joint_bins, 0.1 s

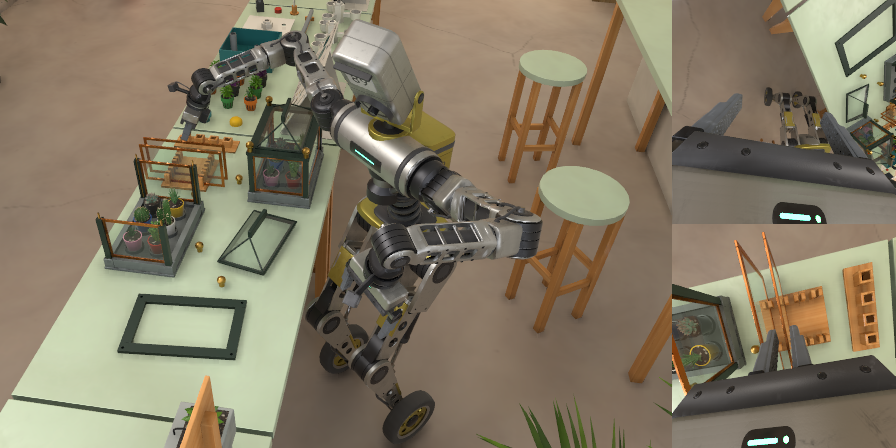R joints 66 112 -79 100 -99 60 38, 290 -639 177, 25 -28 -93, -70 -71 3, 18. L joints -35 117 50 83 -54 100 -163, 419 375 382, 0 -26 -97, 0 -97 26, 110. Torso joints 398. Base. Camera 994 979 1315, -48 -58 -66, -79 61 4

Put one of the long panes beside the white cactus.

128 127 126 127 128 126 128 41 128 128 128 128 128 128 128 255 128 128 128 128
